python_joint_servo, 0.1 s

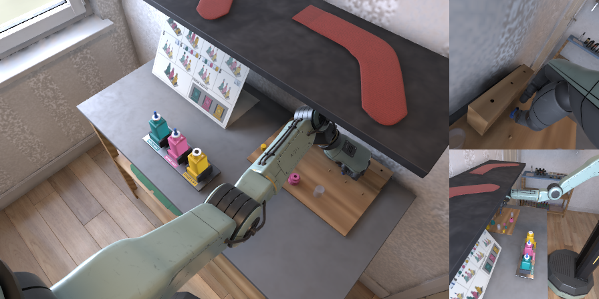R joints -18 42 48 -41 -76 91, 809 104 66, 22 1 -98, 44 -90 9, 8, tips 20 37 149, 21 76 150, 7 52 89, -13 49 79. Torso joints 694. Base. Camera 237 -91 888, 30 46 -83, 83 -56 -1
arm.servo_j([-0.322, 0.736, 0.836, -0.722, -1.324, 1.593])
arm.gripper.move(0.008)
arm.move_thumb(0.020, 0.037, 0.149)
arm.move_index(0.021, 0.076, 0.150)
arm.move_middle(0.007, 0.052, 0.089)
arm.move_ring(-0.013, 0.049, 0.079)
torso.move(0.694)
base.move(0.000, 0.000, 0.000)

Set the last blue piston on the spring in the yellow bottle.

arm.servo_j([-0.323, 0.756, 0.748, -0.735, -1.272, 1.642])
arm.move_thumb(0.020, 0.036, 0.148)
arm.move_middle(0.008, 0.052, 0.089)
